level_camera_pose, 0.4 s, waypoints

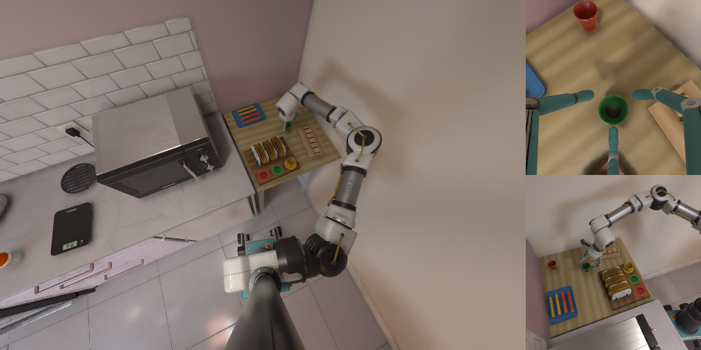R 146 854 711, 14 88 44, 70 23 -68, 65, tips 0 -39 199, 34 19 199, -34 20 199. Base. Camera 1814, 0 92 38, 100 0 0
R536714428514588544570523432065t500500500i500500500m500500500 B500500500

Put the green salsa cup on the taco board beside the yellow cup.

R537724427513589544570523432065
